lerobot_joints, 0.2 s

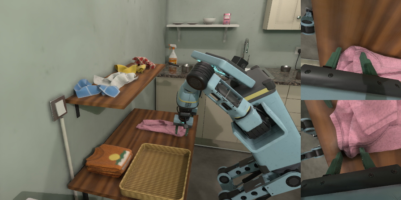R joints 114 42 -83 130 80 -82 -2, 412 -102 821, 10 22 -97, 99 -3 9, 46. L joints 168 6 -140 120 118 -24 172, 427 26 821, 10 -23 -97, 100 2 9, 50. Torso joints 306. Base. Camera 321 1162 1491, 24 -90 -37, -97 -26 -1
{"right_j1.pos": 114.4, "right_j2.pos": 41.9, "right_j3.pos": -83.3, "right_j4.pos": 129.5, "right_j5.pos": 79.9, "right_j6.pos": -81.6, "right_j7.pos": -1.5, "right_grip.pos": 42, "left_j1.pos": 167.7, "left_j2.pos": 5.5, "left_j3.pos": -140.1, "left_j4.pos": 120.1, "left_j5.pos": 117.9, "left_j6.pos": -24.1, "left_j7.pos": 172.5, "left_grip.pos": 46, "t1.pos": 305.5, "forward.pos": 0.0, "left.pos": 0.0, "turn_left.pos": 0.0}

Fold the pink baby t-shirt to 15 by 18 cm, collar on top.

{"right_j1.pos": 114.3, "right_j2.pos": 41.4, "right_j3.pos": -84.0, "right_j4.pos": 129.4, "right_j5.pos": 79.0, "right_j6.pos": -82.0, "right_j7.pos": -1.1, "right_grip.pos": 42, "left_j1.pos": 168.1, "left_j2.pos": 4.0, "left_j3.pos": -141.3, "left_j4.pos": 119.9, "left_j5.pos": 118.9, "left_j6.pos": -23.0, "left_j7.pos": 172.0, "left_grip.pos": 46, "t1.pos": 305.7, "forward.pos": 0.0, "left.pos": 0.0, "turn_left.pos": 0.0}
